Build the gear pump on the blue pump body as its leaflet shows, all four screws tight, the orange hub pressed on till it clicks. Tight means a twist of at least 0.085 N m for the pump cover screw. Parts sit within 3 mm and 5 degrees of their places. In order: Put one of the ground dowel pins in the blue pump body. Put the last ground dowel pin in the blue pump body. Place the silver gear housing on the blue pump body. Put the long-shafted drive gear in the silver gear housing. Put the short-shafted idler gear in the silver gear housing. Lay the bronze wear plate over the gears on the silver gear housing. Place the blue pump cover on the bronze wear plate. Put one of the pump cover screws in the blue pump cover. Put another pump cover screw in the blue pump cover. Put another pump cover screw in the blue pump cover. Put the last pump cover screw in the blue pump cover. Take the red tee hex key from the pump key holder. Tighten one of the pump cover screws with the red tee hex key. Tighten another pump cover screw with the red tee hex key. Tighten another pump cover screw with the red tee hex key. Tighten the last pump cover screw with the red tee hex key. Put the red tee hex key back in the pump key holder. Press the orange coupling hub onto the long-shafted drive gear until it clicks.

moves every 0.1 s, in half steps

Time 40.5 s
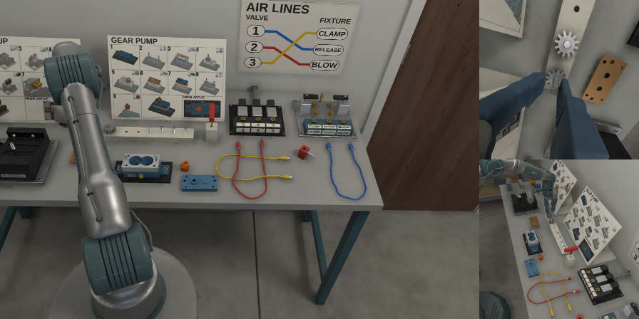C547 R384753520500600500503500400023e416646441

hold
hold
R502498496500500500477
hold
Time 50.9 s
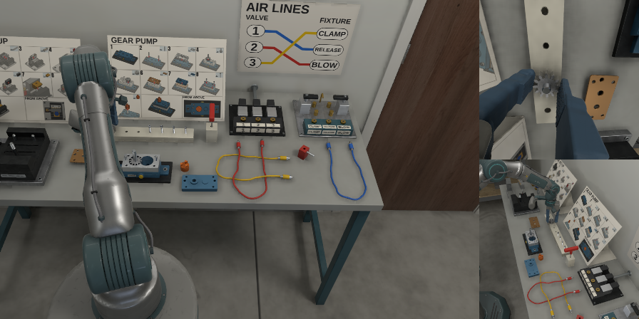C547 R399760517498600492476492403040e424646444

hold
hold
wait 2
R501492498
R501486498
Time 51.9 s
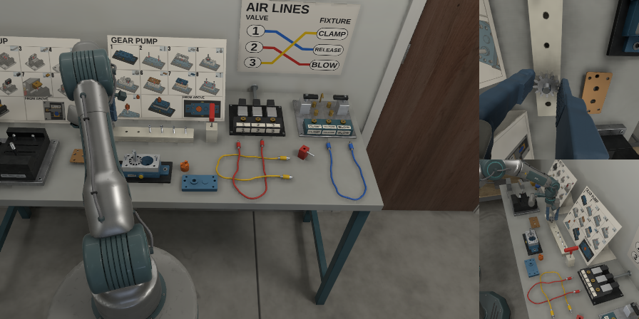C547 R399754517498600492476492403040e424644442

R506436492
R514420485500498500500
R532420467500494500500
R551432447500490500500
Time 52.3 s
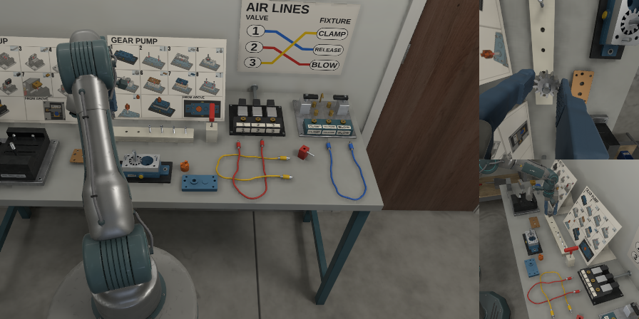C547 R404740513498600493479493402040e427634436

R565456432500488500500
R573476425498488499500
R577492422498486499500
R577496422498486499500
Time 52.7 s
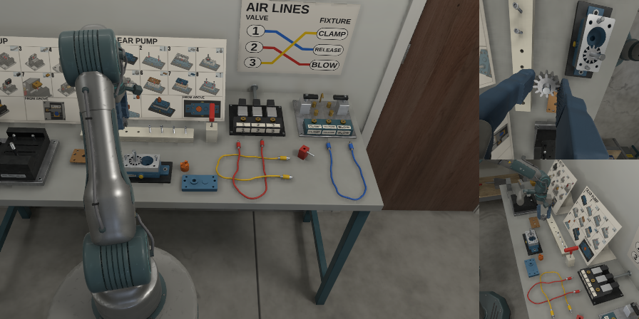C547 R419736497499600493489493401040e435620425

R578496420498486499500
R577496422498486499500
R577498422498486499500
R571506426499488497500
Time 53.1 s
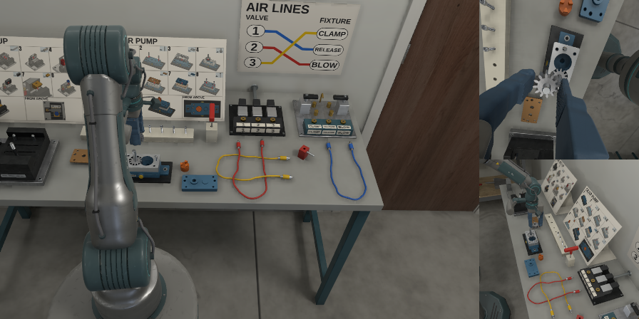C547 R435736481499600492499492400040e442611414

R551534447501492498500
R528562471
R510564489498498499500
R502544496
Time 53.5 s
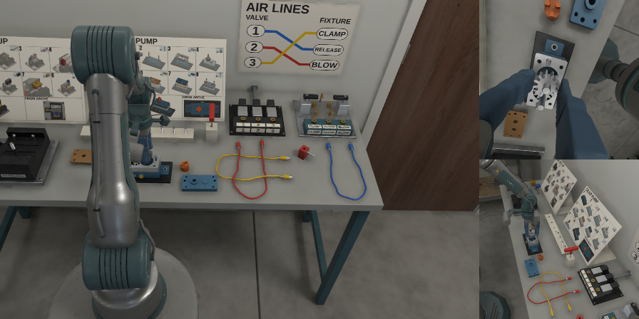C547 R440748476500600492502492400040e445612416

R499520497
hold
R502496496
hold
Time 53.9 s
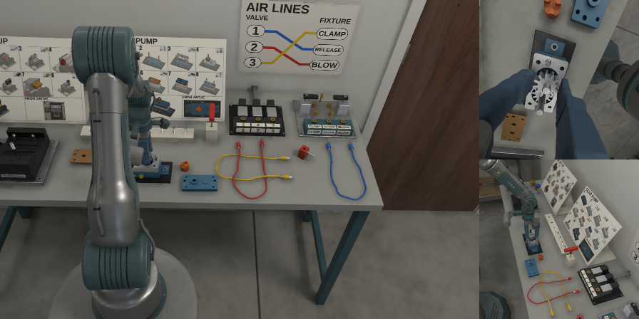C547 R440750475500600492502492400040e445614418

hold
hold
R501498498
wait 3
R501498498
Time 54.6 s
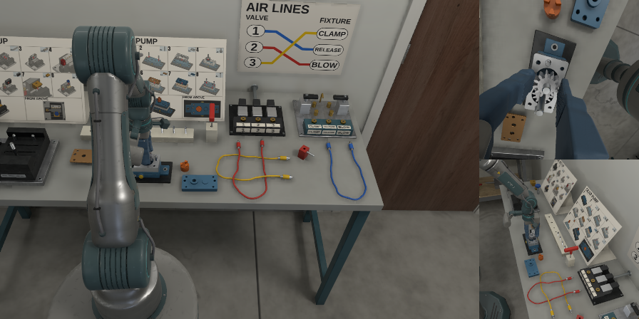C547 R440750476500600492502492400040e445614418

R501502498498500499500
R501506498
R500506500
R502504501
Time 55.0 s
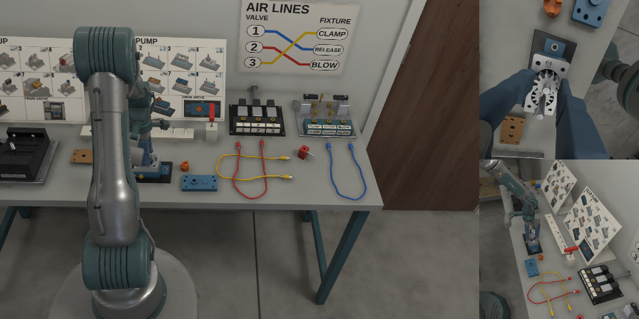C547 R440752476501600491502491400040e444615420

R501504498
R502506496
R502506496
R501504498
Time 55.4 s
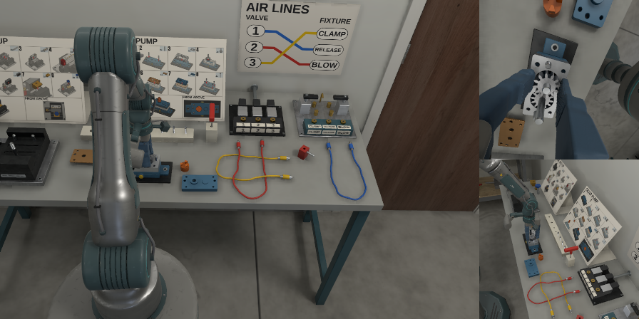C547 R440754476501600491502491400040e444616421

hold
R501496498
hold
hold
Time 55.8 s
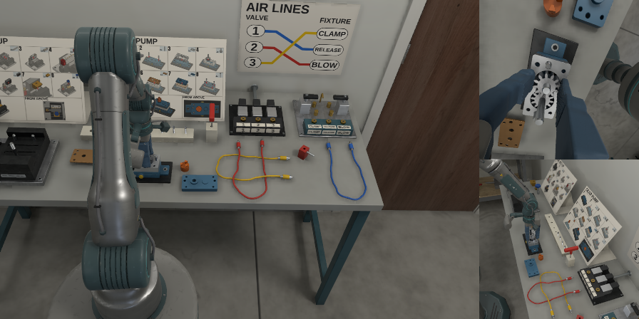C547 R440754476501600491502491400040e444616421

R502498496500500500515
R502498496500500500506
hold
hold
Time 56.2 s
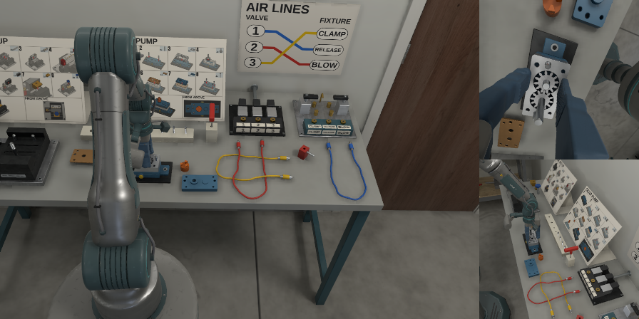C547 R440754476501600491502491400046e444616421

hold
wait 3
R501486498
R501474498
R502464496
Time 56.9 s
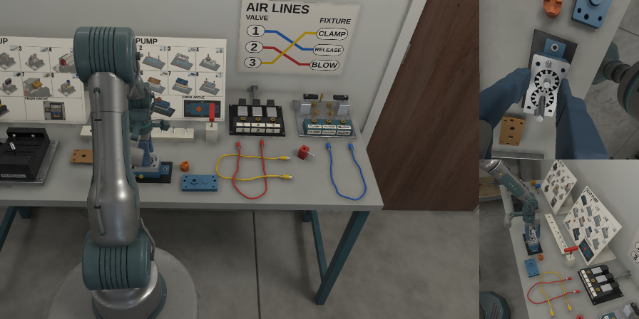C547 R440751476501600491502491400046e444615420

R497460496500500500522
R480448504
R456444507
R427460512497502501500
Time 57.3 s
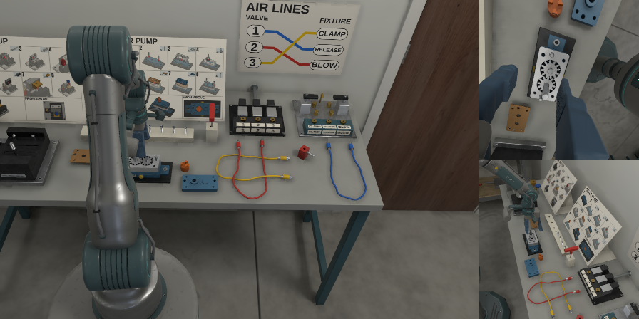C547 R436741477501600491502491400068e443611414

R402484516
R392498520497502501500
R390500519497502501500
R392504520497502501500
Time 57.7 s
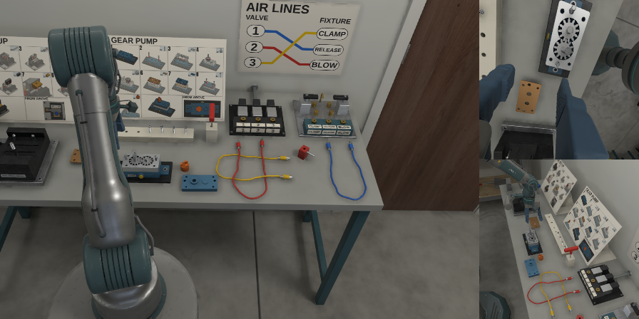C547 R414740481501599489500489401068e433615417

R395514517
R407534516499502502500
R419554513
R444572510
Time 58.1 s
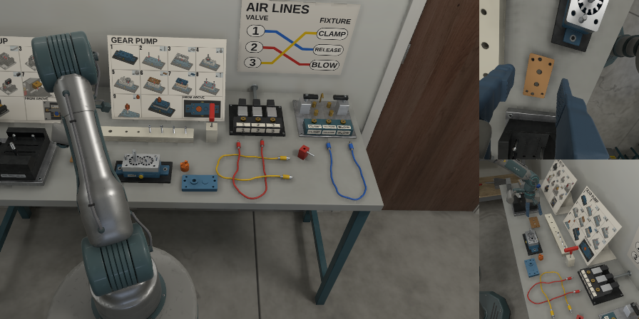C547 R393747485501599487499487401068e422624424

R464580504501500503500
R484570501
R496550500
R501524498
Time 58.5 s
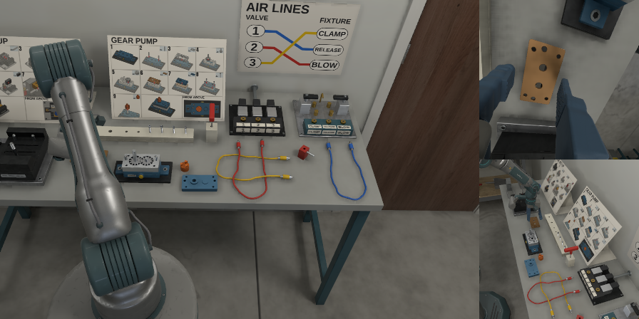C547 R388761486501599487499487401068e416632431

R502506496
hold
hold
R501510498
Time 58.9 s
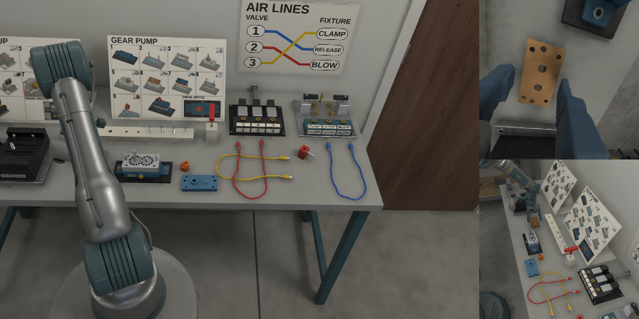C547 R388763486500599488499488401068e416633431

R503520499
R502522501
R502514501
R502506501500502500500
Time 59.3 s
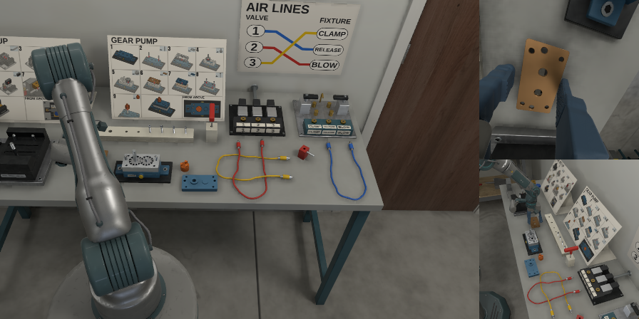C547 R388767487500599487499487401068e416635433

hold
hold
R501498498500500500460
R501498498500500500460
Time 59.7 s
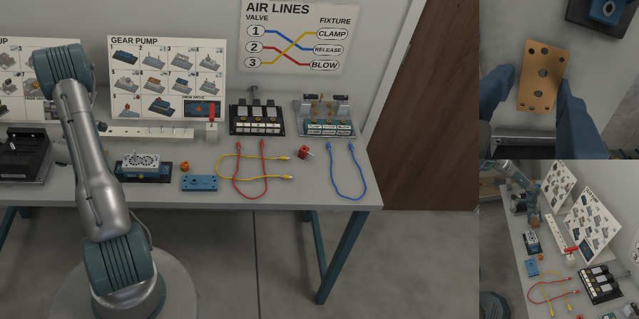C547 R388767487500599487498487401066e416636434

R501498498500500500460
R502498496500500500490
R502498496500500500490
R502498496500500500490
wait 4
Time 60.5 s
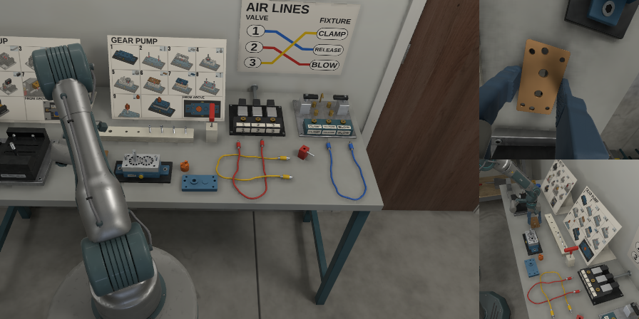C547 R388767487500599487498487401059e416636434

R501490498
R501478498
R504448497
R509422496
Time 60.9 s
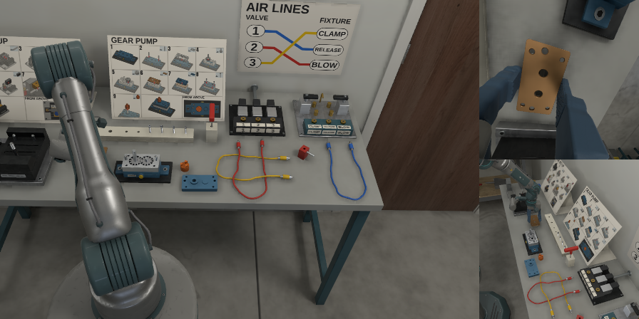C547 R389761487500599487498487401059e417633432

R524402492502498501500
R539402488
R558412482
R573430479
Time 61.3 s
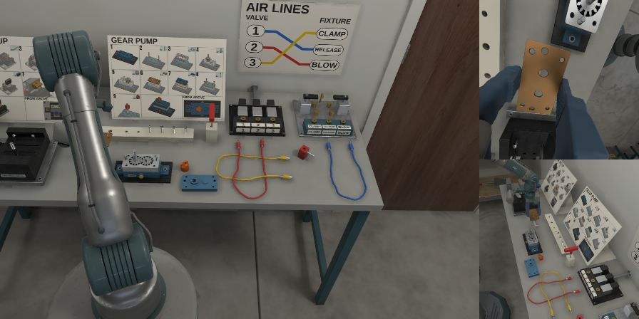C547 R398742484500599488499488401059e424621422

R589450473498498499500
R599468472
R602484471500498500500
R602492471
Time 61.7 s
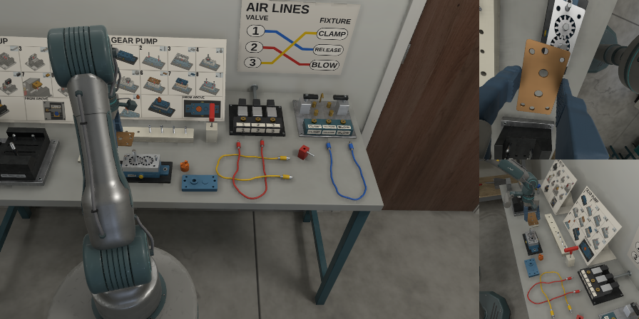C547 R419737478499599487501487401059e435613415

R602498471499496497500
R595502472
R566512480
R533522488
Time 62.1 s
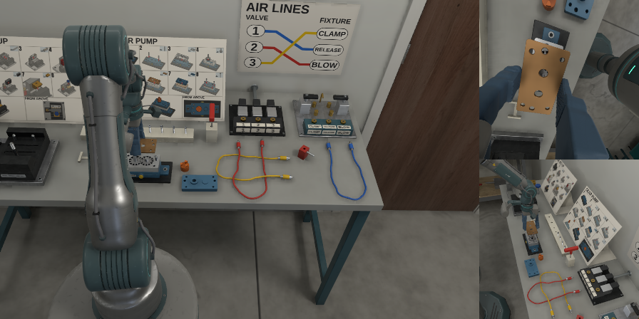C547 R435739473500599487502487401059e443610412

R511518496
hold
hold
R502496496502500501500
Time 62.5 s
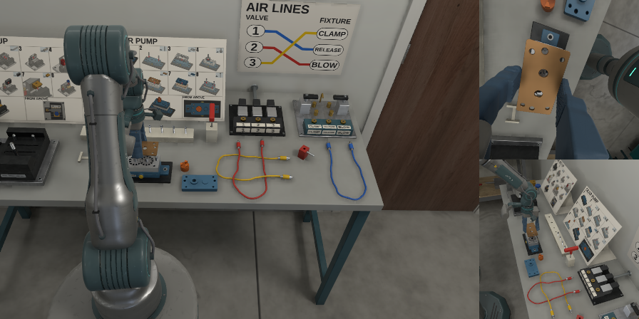C547 R436741473501599487502487401059e443611414

hold
R501496498
R501496498
R501500498501500498500
R501504498
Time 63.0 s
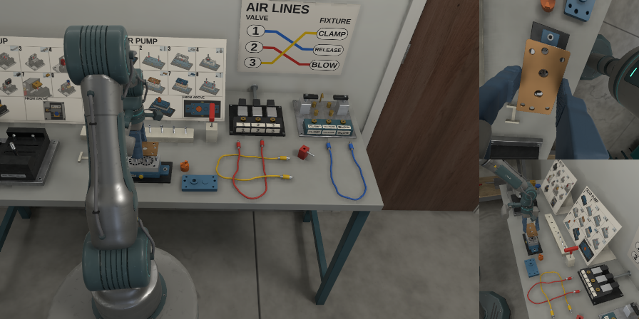C547 R436741473501599487502487401059e443611414

R501508498
R501508498
R501508498
R502506496
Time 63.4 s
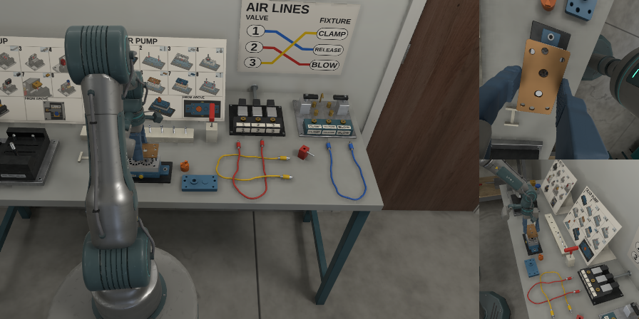C547 R436744473501599487502487401059e443612415

R502506496
R501506498
R501508498
R501508498
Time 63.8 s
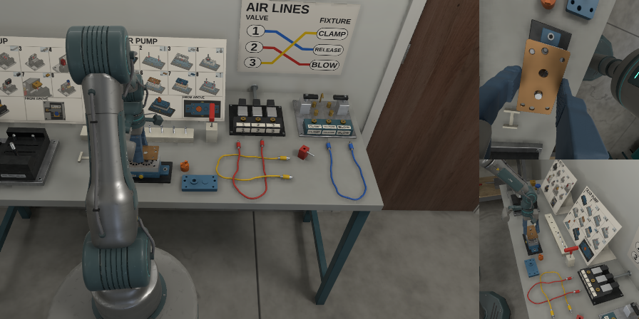C547 R436746473501599487502487401059e442613417

R501506498
R501506498
R501508498
R502508496
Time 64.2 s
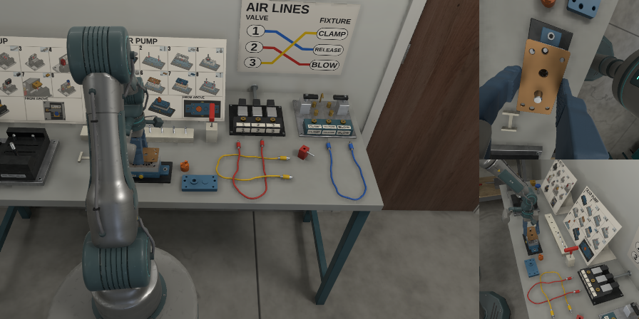C547 R436749473501599487502487401059e442614418

R502506496
R501506498
R501506498
R501508498
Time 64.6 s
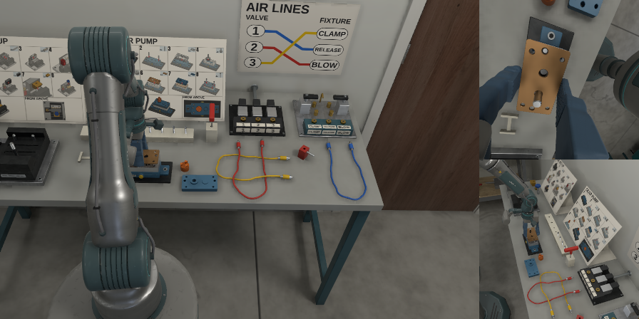C547 R436751473501599487502487401059e442615419

R501508498
R501506498
R501506498
R501508498
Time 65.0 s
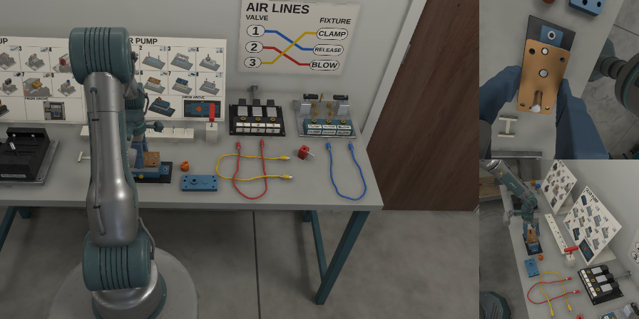C547 R436753473501599487502487401059e442616421

R502508496
R502506496
hold
R501500498500500500500
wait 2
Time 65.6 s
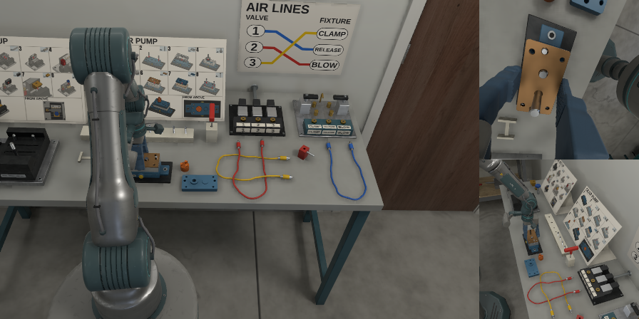C547 R436755473501599488502488401059e442617422

R501496498500500500500
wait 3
R501498498500500500515
R502498496500500500507
R502500496
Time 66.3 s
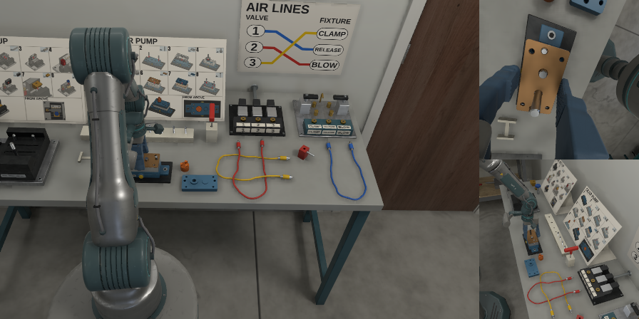C547 R436755473501599488502488401066e442617422

hold
hold
hold
R500488496
R500478496
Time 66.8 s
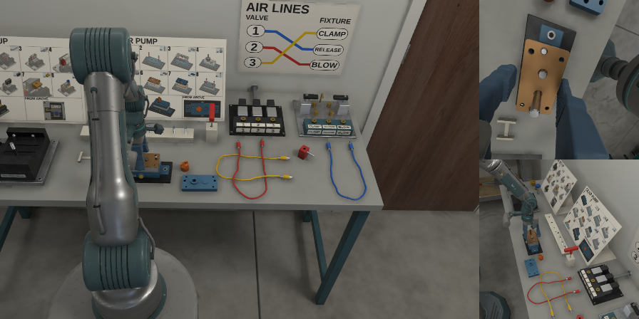C547 R436754473501599488502488401066e442616421

R502468496
R507466495500500500503
R536472491
R568482485502498501500
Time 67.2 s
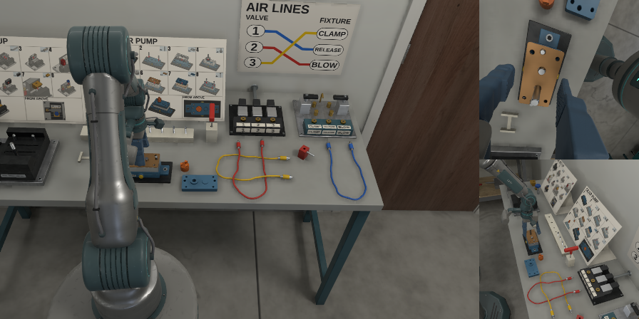C547 R438748472502599488502488401069e444613417

R594492478504498502500
R604496476506498501500
R606498475
R608498476504500500500
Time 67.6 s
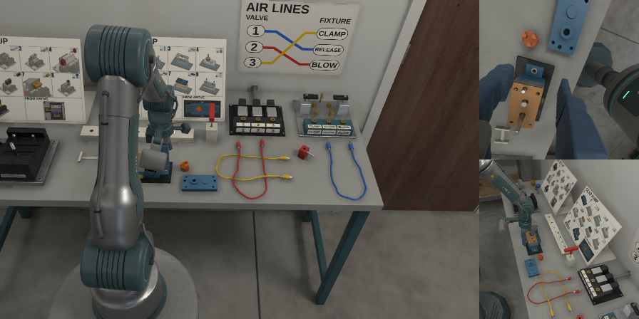C547 R459747468500600491504491400069e454610413

R606506477504500500500
R599518476505498498500
R581542480
R558562487
